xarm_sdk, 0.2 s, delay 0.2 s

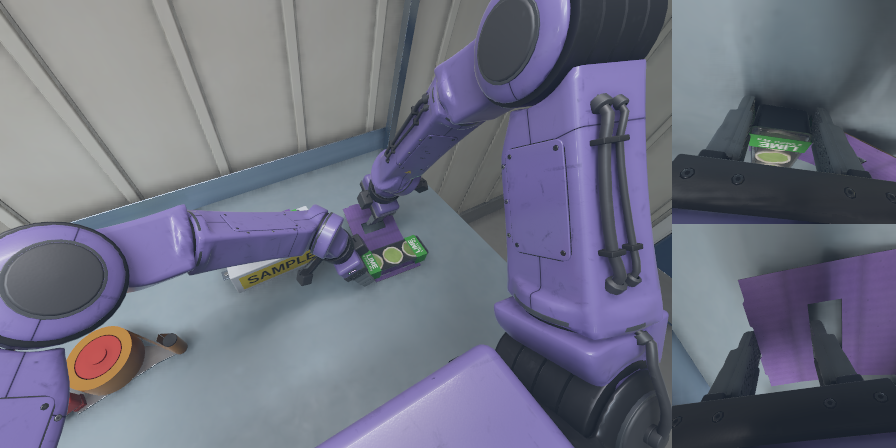R 522 -336 47, 39 -4 -92, -92 8 -39, 51. L 396 -241 21, -3 -44 -90, 100 -9 1, 57. Base. Camera 118 -35 605, 56 -29 -78, -46 -89 0
right.set_servo_cartesian([521.8, -335.7, 47.4, -157.0, -0.3, -95.1])
right.set_gripper_position(465)
left.set_servo_cartesian([395.6, -241.1, 21.0, 179.6, 26.4, 84.9])
left.set_gripper_position(515)
base.move(0.0, 0.0, 0.0)

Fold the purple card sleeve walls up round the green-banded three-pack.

right.set_servo_cartesian([502.4, -334.8, 75.6, -138.5, 0.0, -95.2])
right.set_gripper_position(448)
left.set_servo_cartesian([395.8, -240.7, 19.8, 179.6, 26.1, 85.0])
left.set_gripper_position(362)
base.move(0.1, 0.0, 0.0)
